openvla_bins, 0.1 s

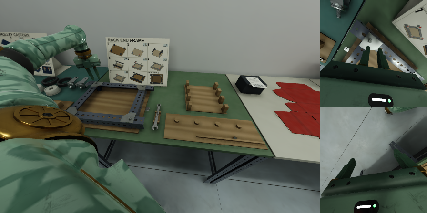R 486 328 13, 1 70 71, -74 -48 47, 110. L -389 -177 642, 0 69 72, 94 -25 24, 22. Base. Head 42 46. Camera 445, 0 -70 -72

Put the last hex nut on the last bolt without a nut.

128 128 128 128 128 128 255 145 134 122 128 130 130 51 128 128 128 128 128
